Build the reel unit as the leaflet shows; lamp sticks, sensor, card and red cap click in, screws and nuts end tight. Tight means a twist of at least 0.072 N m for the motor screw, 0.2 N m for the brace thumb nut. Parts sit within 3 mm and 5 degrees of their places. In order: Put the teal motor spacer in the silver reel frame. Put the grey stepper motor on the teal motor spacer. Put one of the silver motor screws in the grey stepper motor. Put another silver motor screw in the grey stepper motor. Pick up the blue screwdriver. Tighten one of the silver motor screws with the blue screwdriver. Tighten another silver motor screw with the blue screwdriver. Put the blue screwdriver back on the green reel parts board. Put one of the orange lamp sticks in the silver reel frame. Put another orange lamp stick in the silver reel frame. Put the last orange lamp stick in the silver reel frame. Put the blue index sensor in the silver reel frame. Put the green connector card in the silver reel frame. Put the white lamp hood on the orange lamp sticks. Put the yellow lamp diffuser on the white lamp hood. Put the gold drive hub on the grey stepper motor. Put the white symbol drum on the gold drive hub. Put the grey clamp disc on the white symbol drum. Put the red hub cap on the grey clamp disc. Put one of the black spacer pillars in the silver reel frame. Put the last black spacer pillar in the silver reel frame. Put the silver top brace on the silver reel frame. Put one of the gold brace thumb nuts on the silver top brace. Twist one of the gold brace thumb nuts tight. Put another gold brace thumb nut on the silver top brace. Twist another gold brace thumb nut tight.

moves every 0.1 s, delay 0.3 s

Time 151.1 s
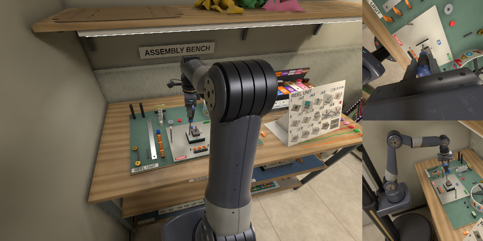C544 R513618384501600500491500600031e527535305

R501499497501479500500
R502499496501466500500
R503500497500456500500
R502503497500468500500
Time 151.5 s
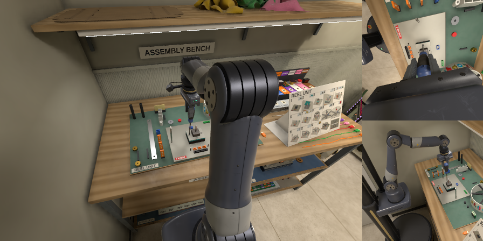C544 R513618384501600500462500592031e527535304

R501506498500489500500
R501504499500498500500
hold
hold
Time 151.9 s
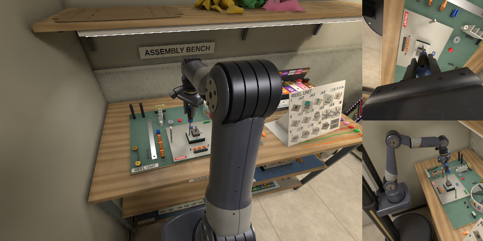C544 R514618383500600501424500565031e527534303

R499504501500524500500
R498504502500548500500
R499504505499558500500
R499504505499558500500
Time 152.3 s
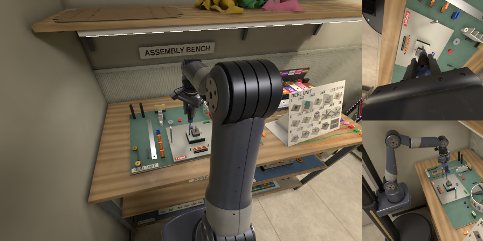C544 R514619383500600501421499561031e527534303

R500504504500559500500
R502504504500559500500
R502504504500559500500
R503504503500558500500
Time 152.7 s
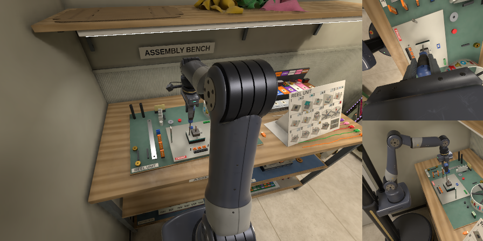C544 R513619384501600500474500597031e526535305

R504504503500558500500
R505504502500559500500
R506504501500559500500
R506504500500557500500
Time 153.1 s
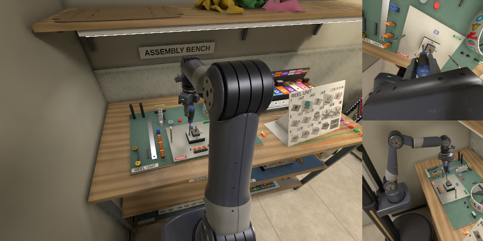C544 R513619386501600499565500576031e526536307

R505504500500542500500
R502504499500528499500
R502504499500522499500
R502504499500520499500
